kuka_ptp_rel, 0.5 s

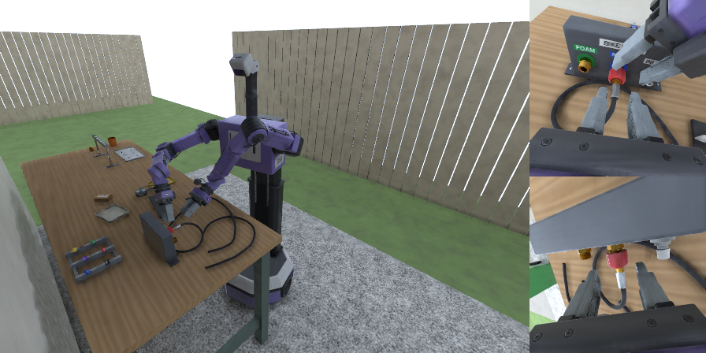R joints 62 43 115 97 -83 -81 -91, 582 -115 113, 29 39 -88, -24 -86 -45, 50. L joints 122 -10 43 110 16 67 121, 517 -74 119, 83 -23 -50, -27 -96 0, 30. Torso joints 763. Base. Camera 1176 696 804, -78 -43 -46, -48 88 1

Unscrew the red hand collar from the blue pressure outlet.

R: PTP_REL {A1 -1.07, A2 -3.14, A3 -1.56, A4 -4.59, A5 -2.82, A6 3.30, A7 -2.63}
R: GRIP(46.1)
L: PTP_REL {A1 -8.25, A2 -2.01, A3 -3.50, A4 -10.49, A5 -2.30, A6 -3.58, A7 -0.53}
